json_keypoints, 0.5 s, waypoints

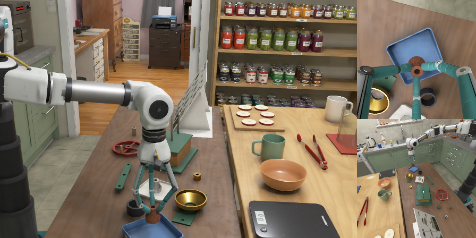R 579 -539 108, -1 0 -100, -91 41 1, 18, tips 0 -15 198, 14 8 199, -13 7 198. Base. Camera 564 -1395 700, 8 93 -37, 100 -8 3
{"arm": {"points": [580.1, -539.1, 227.7, 596.6, -546.7, 107.6, 562.1, -531.2, 107.8], "thumb": [0.0, -15.0, 198.4], "index": [14.2, 7.7, 198.7], "middle": [-12.7, 7.5, 198.1]}, "base": [0.0, 0.0, 0.000]}

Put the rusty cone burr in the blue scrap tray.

{"arm": {"points": [578.9, -539.0, 209.7, 589.3, -544.0, 89.7, 568.5, -534.6, 89.7], "thumb": [0.0, -6.0, 195.5], "index": [0.7, -0.7, 193.6], "middle": [0.8, 1.0, 193.2]}, "base": [0.2, 0.0, 0.000]}
